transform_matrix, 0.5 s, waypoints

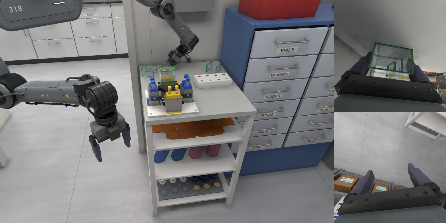R 463 14 132, 0 0 -100, 0 100 0, 94. L -98 663 23, -42 -48 -77, 76 -65 0, 93. Base. Camera 1000 -174 679, -64 49 -59, 62 79 -1
right matrix: -1.000 0.000 0.000 0.463 0.000 1.000 0.000 0.014 0.000 0.000 -1.000 0.132; gripper: 0.094
left matrix: 0.501 0.756 -0.421 -0.098 0.582 -0.654 -0.483 0.663 -0.641 -0.003 -0.768 0.023; gripper: 0.093
base: 0.000 0.000 0.000

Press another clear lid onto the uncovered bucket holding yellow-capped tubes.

right matrix: -1.000 -0.001 0.000 0.463 -0.001 1.000 0.000 0.014 0.000 0.000 -1.000 0.132
left matrix: 0.501 0.756 -0.421 -0.099 0.580 -0.654 -0.485 0.663 -0.642 -0.001 -0.766 0.039; gripper: 0.073
